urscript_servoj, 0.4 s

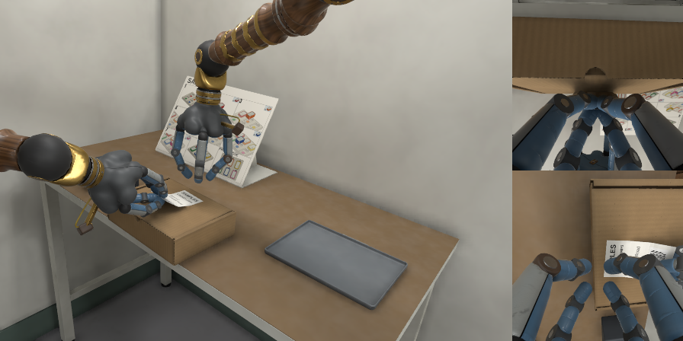R joints 33 73 -115 85 79 -66 -57, 657 -128 923, -9 4 -100, -42 91 7, 32, tips 0 -26 179, 26 0 179, 0 26 179, -26 0 178. L joints 64 25 -136 104 -37 -60 29, 537 -83 899, 81 -24 -54, -17 79 -59, 2, tips 0 11 179, 12 0 179, 0 -11 180, -11 0 180. Torso joints 560. Base. Camera -150 -555 1319, 87 30 -38, 36 -93 9
servoj([0.5699, 1.2763, -1.9995, 1.4861, 1.3851, -1.1490, -1.0007]) # right
rq_move(213) # right
set_thumb([0.000, -0.026, 0.179]) # right
set_index([0.026, 0.000, 0.179]) # right
set_middle([0.000, 0.026, 0.179]) # right
set_ring([-0.026, 0.000, 0.178]) # right
servoj([1.1215, 0.4334, -2.3728, 1.8238, -0.6535, -1.0548, 0.5069]) # left
rq_move(253) # left
set_thumb([0.000, 0.011, 0.179]) # left
set_index([0.012, 0.000, 0.179]) # left
set_middle([0.000, -0.011, 0.180]) # left
set_ring([-0.011, 0.000, 0.180]) # left
set_torso([0.560])
set_base([0.000, 0.000, 0.0000])

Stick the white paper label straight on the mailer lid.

servoj([0.5854, 1.2567, -2.0624, 1.5898, 1.2496, -1.1053, -0.8119]) # right
set_thumb([0.000, -0.026, 0.180]) # right
set_middle([-0.001, 0.026, 0.179]) # right
rq_move(255) # left
set_thumb([0.000, -0.010, 0.165]) # left
set_index([-0.019, -0.001, 0.158]) # left
set_middle([-0.001, 0.020, 0.158]) # left
set_ring([0.020, 0.000, 0.157]) # left
set_base([0.000, 0.000, 0.0002])
